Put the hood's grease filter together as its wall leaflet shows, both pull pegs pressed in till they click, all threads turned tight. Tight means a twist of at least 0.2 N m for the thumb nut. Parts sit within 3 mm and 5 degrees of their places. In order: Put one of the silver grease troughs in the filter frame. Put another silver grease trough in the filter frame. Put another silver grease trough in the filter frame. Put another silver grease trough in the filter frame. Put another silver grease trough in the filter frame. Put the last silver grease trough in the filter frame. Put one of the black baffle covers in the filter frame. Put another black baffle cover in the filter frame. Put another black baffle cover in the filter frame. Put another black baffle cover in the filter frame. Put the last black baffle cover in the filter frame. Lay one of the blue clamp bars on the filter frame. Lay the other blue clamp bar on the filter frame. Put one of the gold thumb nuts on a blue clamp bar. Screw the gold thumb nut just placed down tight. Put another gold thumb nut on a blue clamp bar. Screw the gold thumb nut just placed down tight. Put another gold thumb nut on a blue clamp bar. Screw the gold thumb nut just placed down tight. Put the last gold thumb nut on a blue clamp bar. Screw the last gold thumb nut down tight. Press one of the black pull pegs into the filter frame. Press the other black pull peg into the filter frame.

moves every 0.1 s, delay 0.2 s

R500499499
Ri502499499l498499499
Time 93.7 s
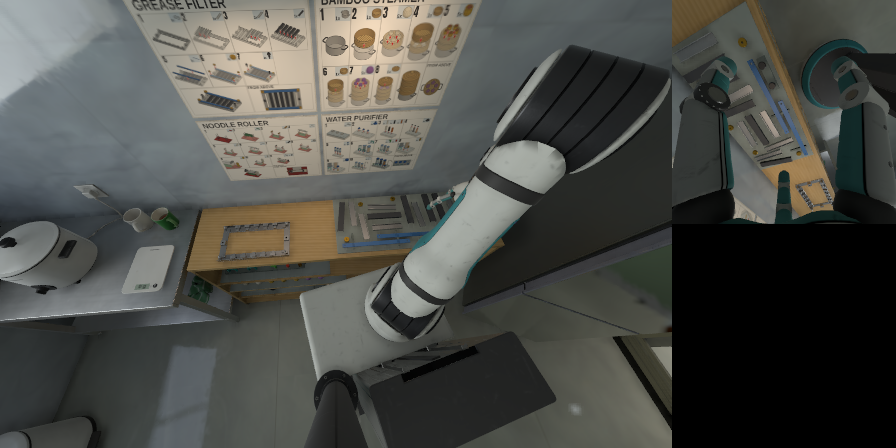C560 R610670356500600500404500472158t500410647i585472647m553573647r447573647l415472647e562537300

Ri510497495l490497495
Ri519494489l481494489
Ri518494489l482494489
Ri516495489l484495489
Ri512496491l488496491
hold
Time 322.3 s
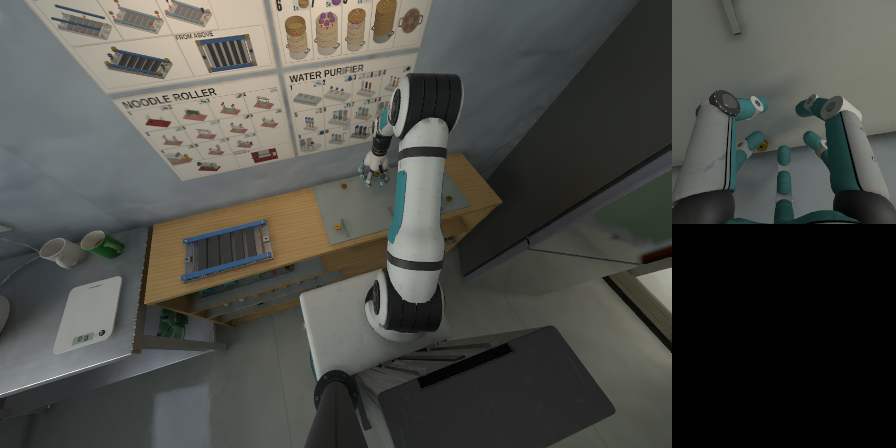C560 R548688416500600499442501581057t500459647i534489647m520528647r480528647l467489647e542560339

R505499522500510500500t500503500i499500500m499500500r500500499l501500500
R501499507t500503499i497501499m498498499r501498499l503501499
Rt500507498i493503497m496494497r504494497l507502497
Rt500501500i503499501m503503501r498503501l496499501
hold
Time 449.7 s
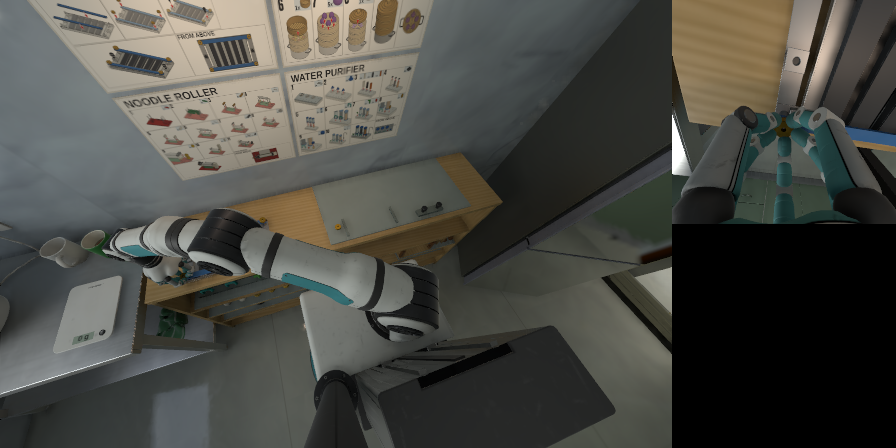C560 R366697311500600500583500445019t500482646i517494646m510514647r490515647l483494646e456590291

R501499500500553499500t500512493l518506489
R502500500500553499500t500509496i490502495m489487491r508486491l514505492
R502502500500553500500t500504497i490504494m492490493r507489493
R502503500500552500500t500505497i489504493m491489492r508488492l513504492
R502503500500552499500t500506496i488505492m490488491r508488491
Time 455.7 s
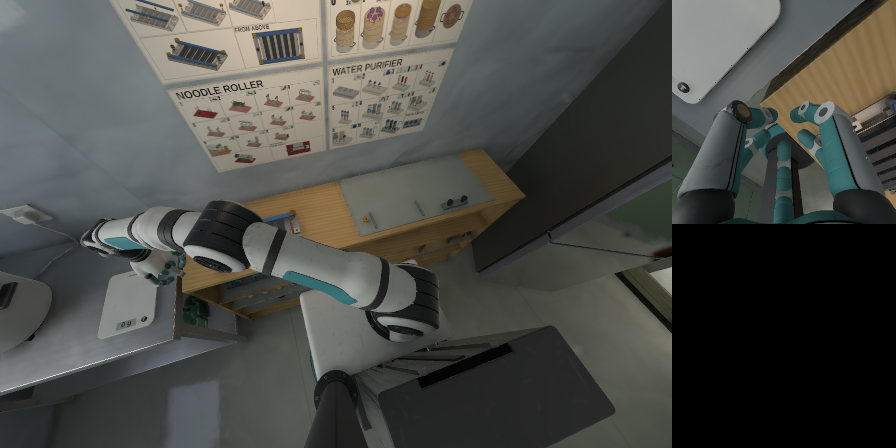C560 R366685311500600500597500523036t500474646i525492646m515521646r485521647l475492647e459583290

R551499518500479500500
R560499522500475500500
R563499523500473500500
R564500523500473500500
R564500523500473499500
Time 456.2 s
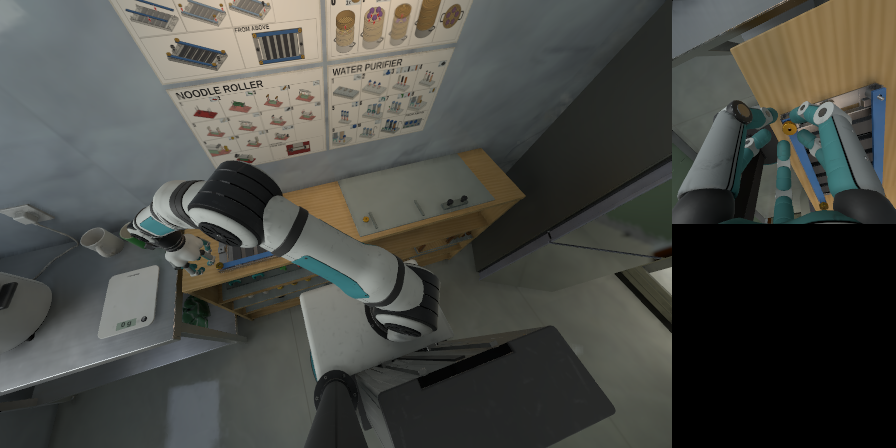C560 R393685321499600500580501560035t500474646i524492646m515521646r485520647l476492647e472562294

R564500523500472499500
R564501523500472499500
R564501523501472500500
R564500523501473500500
R564499523500473499500
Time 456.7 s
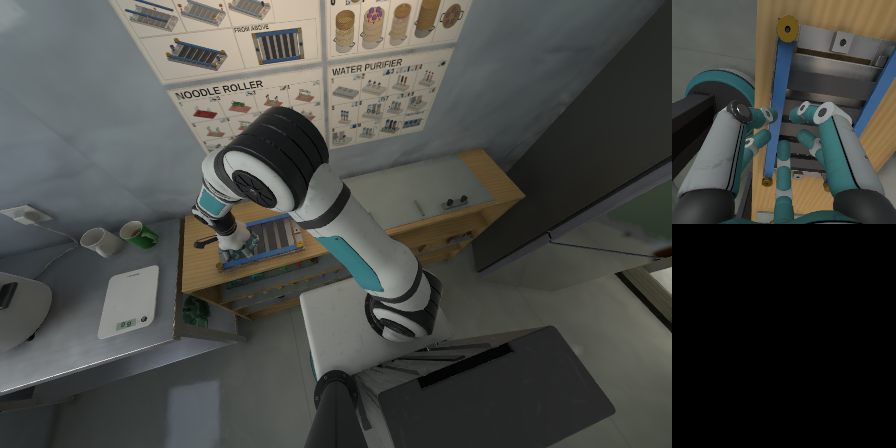C560 R424686332499600500545501589035t500474646i524492646m515521646r485520647l476492647e486551298

R564500523500472499500
R564501523500472499500
R564500523501472499500
R564500523501473499500
R564500523500473499500
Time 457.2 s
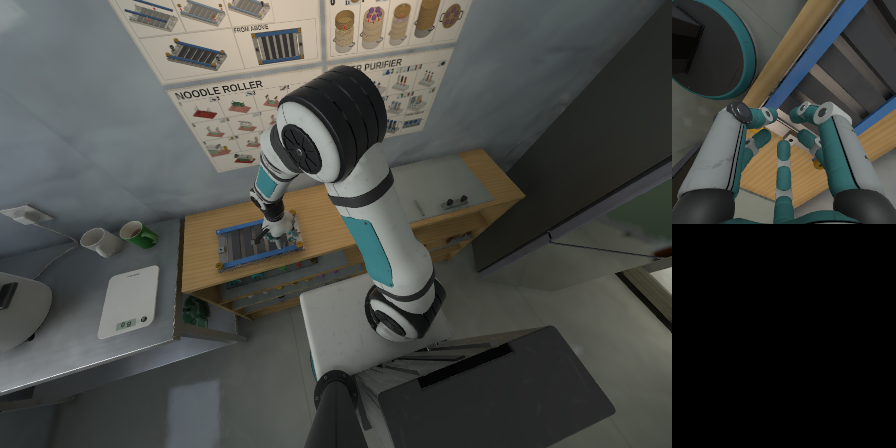C560 R458686345499600499495501600035t500474646i524492646m515521646r485520647l476492647e502542303

R564500524500472499500
R564500524501472499500
R563501524501473499500
R563501524501473499500
R564500524500472499500
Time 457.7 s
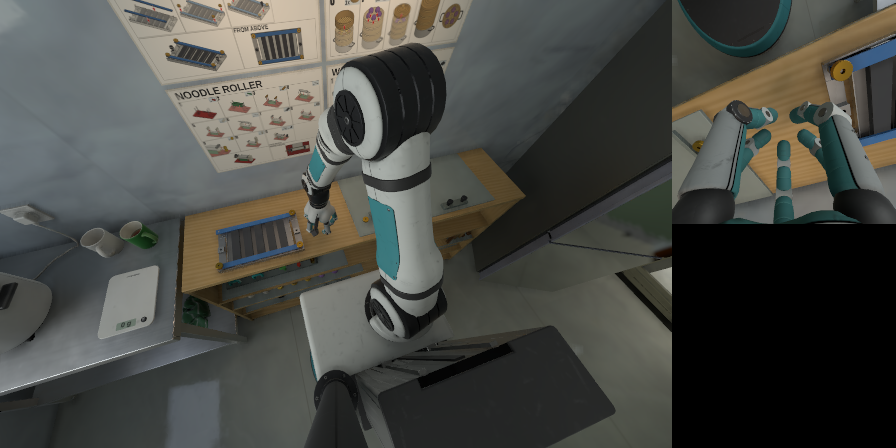C560 R495687358499600500443500582035t500474646i524492646m515521646r485520647l476492647e520538309

R564500524500472499500
R562500523501474499500
R556500521501476499500
R543500516500482499500
R528500511500488499500
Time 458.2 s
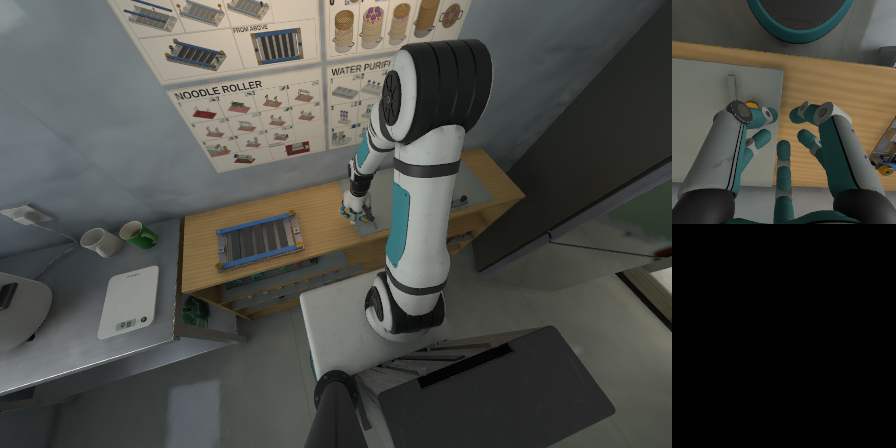C560 R528687369499600500411499545035t500474646i524492646m515521646r485520647l476492647e533539314

R513499506501494499500
R504499502
hold
hold
hold
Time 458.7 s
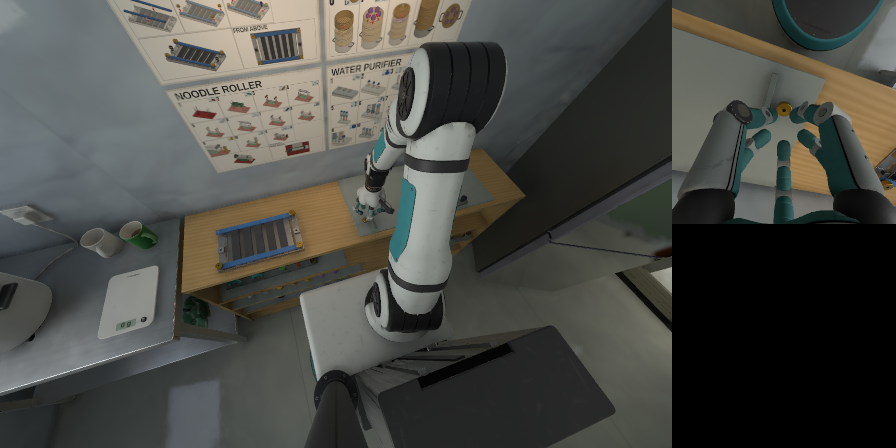C560 R535688372500600500406500535035t500474646i524492646m515521646r485520647l476492647e537540316

hold
R501506499500499500500
R501514499500498500500
R500522499500497500500
R500526499500497500500
R500524499500497500500
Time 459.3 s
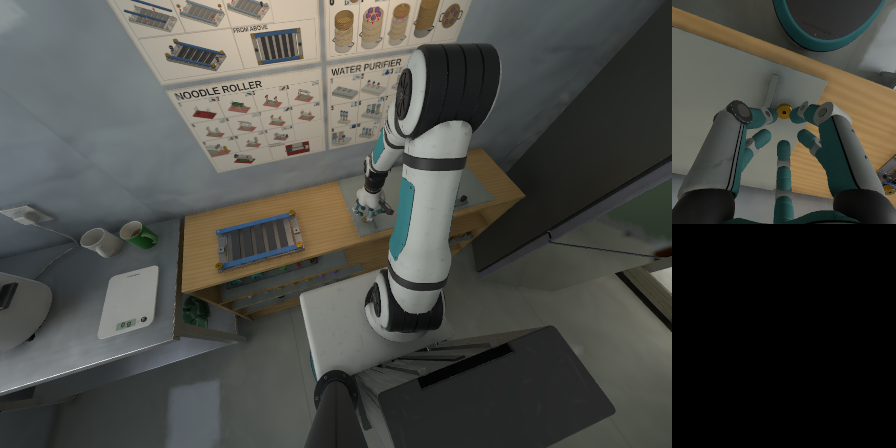C560 R535691373500600500406500533035t500474646i524492646m515521646r485520647l476492647e536542318

R501519499
R501512499
R501507499
hold
R501503499t500497502l498499501
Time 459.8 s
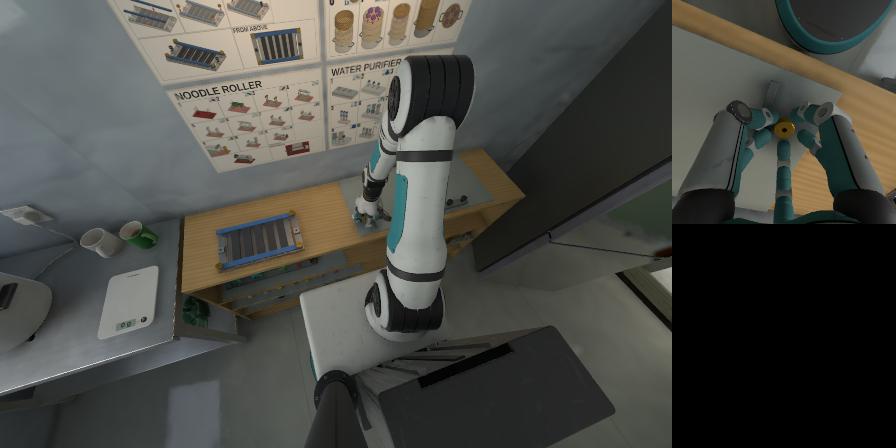C560 R535702372500600499405501530034t500477645i524492646m515521646r485520647l477493646e536548328

hold
Rt500495503l497498501
Rt500497502i499501500m499499500r501498500l500499501
Rt500501502i496502501m497496501r503496500l504500501
Rt500502501i496502500m497496500
Rt500503501i495502500m497495500r504496500l505501500
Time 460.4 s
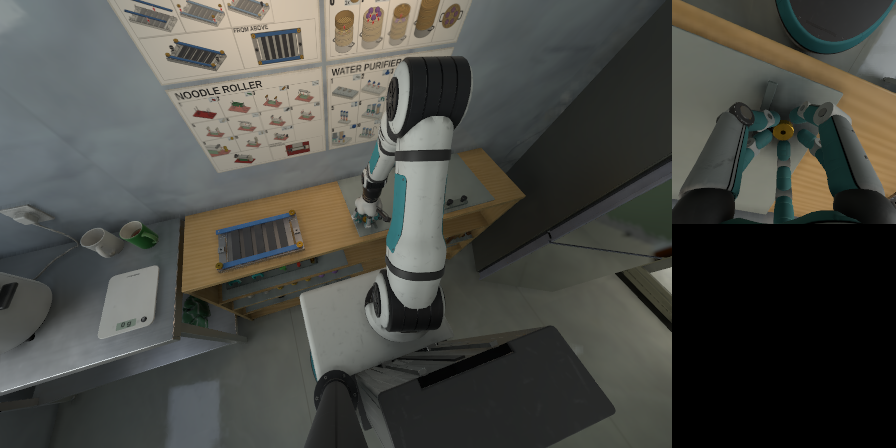C560 R535703372501600500405501530030t500479646i523492647m514520647r486519647l478493647e536549328

Rt500504501i495502500m496495500r504496500l505502500
Rt500499500i495501500m496495500r504495500l501500500
Rt500501499i499500499m499498499r501498499l502500499
Rt500506496i493502495m495493495r505493495l509502495
Rt500512494i487505492m491488491r509488491l516505491
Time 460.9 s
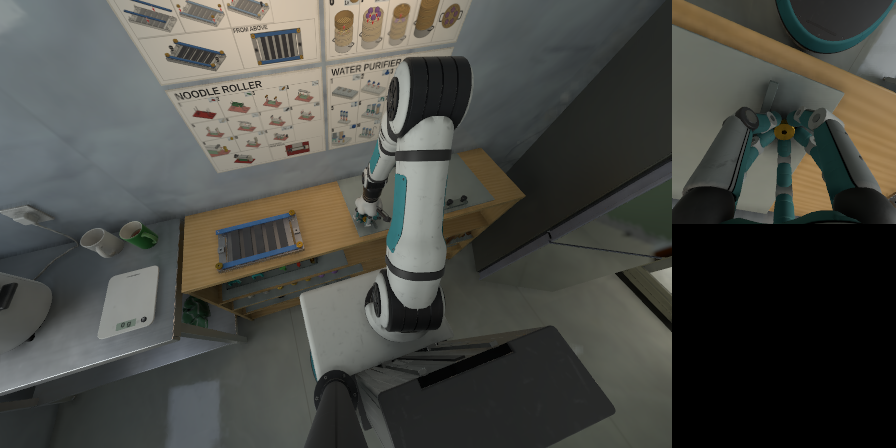C560 R535703373500600500405500530023t500480647i518494648m512516648r489516648l481494648e536549328

Rt500515493i483506490m488485489r512484489l520506489
Rt500514493r511485489l519506489
hold
Rl519505489
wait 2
R500494499
R500487499
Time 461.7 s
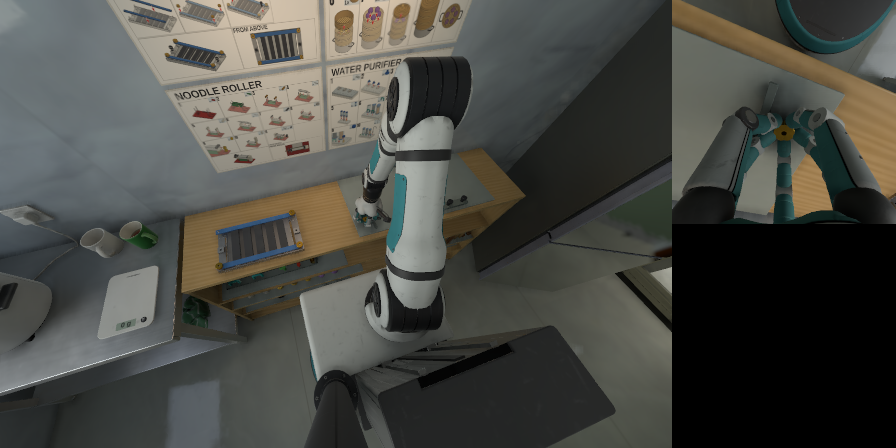C560 R535703372500600500405500530020t500482646i517494646m511515646r489515646l483495646e536549328

R500478500
R498471499500499500500
R489469498500494500500
R477471497500488500500l519504489
R462479496500480500500
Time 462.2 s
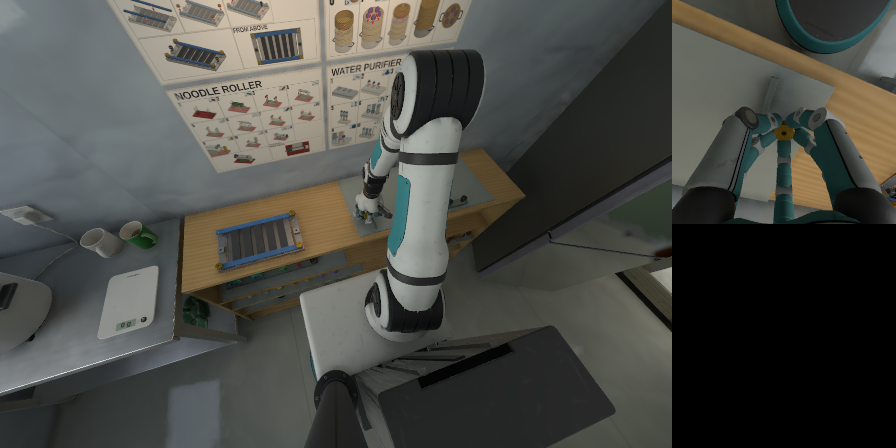C560 R535695372500600500404500529020t500482646i517494646m511515646r489515646l483495646e536544321

R449488494500474500500
R439494493500469501500
R434497492500466501500
R432499492500465501500
R432499492500464501500
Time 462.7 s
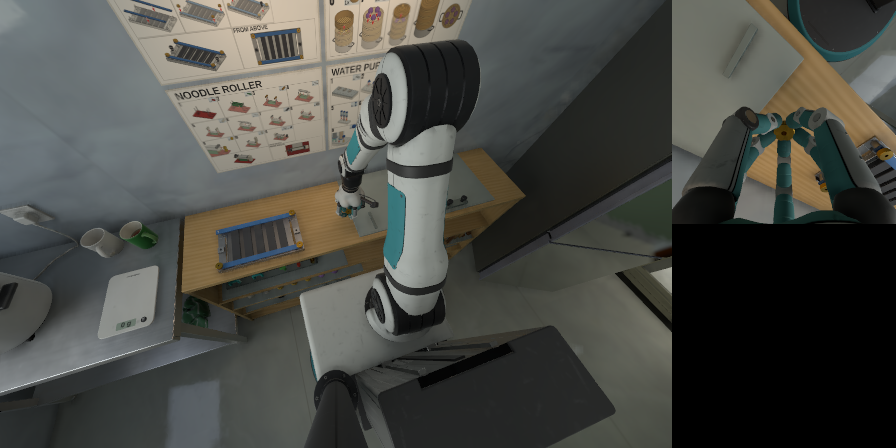C560 R512685370501600500400501490020t500482646i517494646m511515646r489515646l483495646e527539313

R432499492499464501500
R432499492499465501500
R432499492500465501500
R433499492500465501500
R433499492500465501500i485505492m488487490l520503489
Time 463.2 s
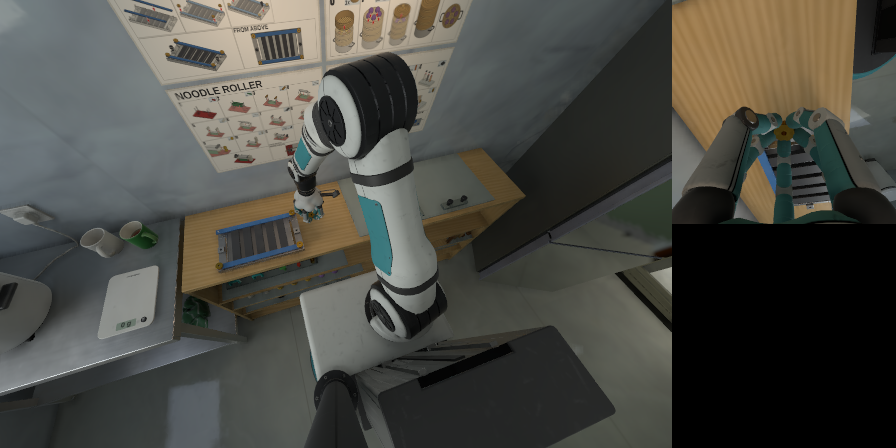C560 R475685367501600500427501431020t500482646i517494646m511515646r489515646l483495646e510543313

R432499493500465501500
R432498493500465501500
R433498492500465501500
R433499492500465501500
R433499492500465501500
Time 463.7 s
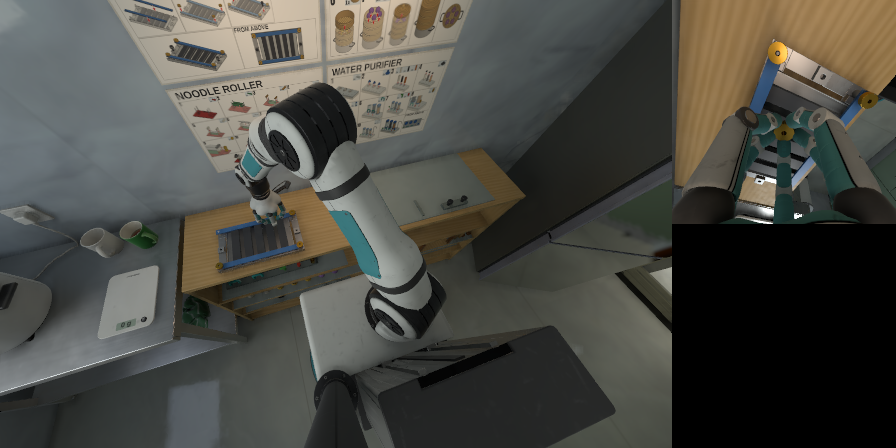C560 R435685363501600500491500400020t500482646i517495646m511515646r489514646l483494646e490555312

R433499492499465501500
R434498492499465501500
R441498493500469502500
R450498494500474502500
R465498496500481501500
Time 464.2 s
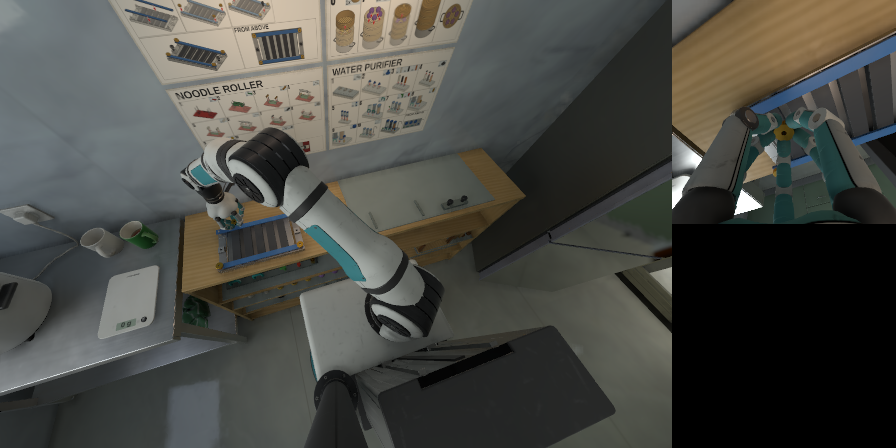C560 R402685359501600500548499412020t500482646i517495646m511515646r489514646l483494646e475569312

R478499497500488501500
R491499499
Rm489486490r511485490l519505488
R501498500
hold
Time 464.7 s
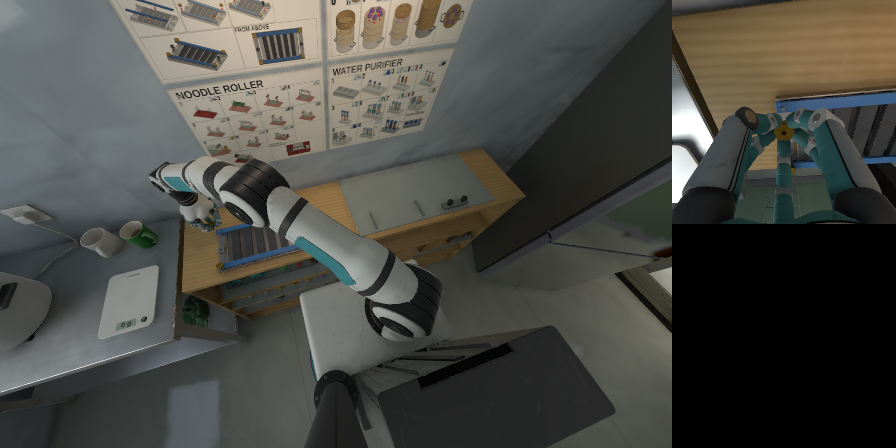C560 R385685358500600500573500431020t500482646i517495646m511515646r489514646l483494646e467583311

R501499499
R501505499501499500500
R501512500
R501519500
R502523500500499500500
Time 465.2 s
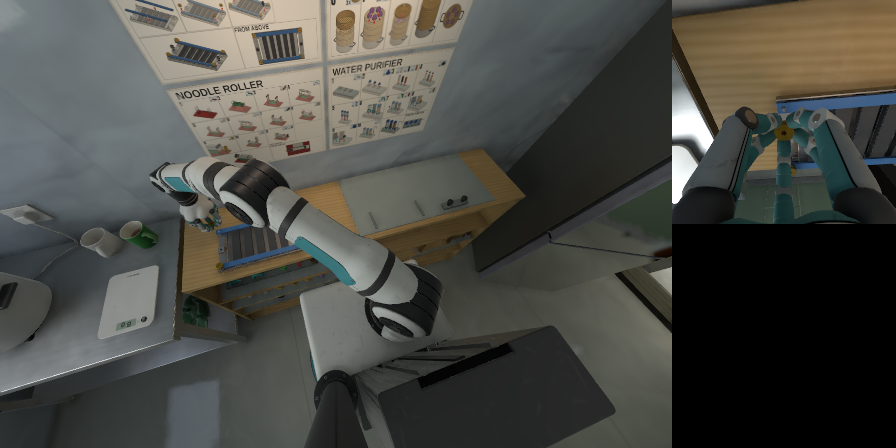C560 R384686358500600500573500432020t500482646i517495646m511515646r489515646l483495646e467583311

R502520500
R501514499
R501507499500500501500
R502503499
R501500500
